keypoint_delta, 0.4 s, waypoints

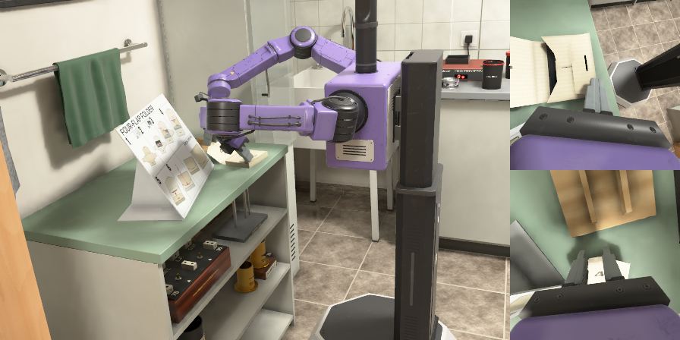R -205 565 1843, -25 96 15, 52 0 86, 29. L -68 588 1699, 45 79 42, 67 1 -74, 0. Base. Camera 626, -3 35 94, 100 8 0

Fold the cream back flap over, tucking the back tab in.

R491522505503501503498501496 L500506501502502495496502502 B500500500
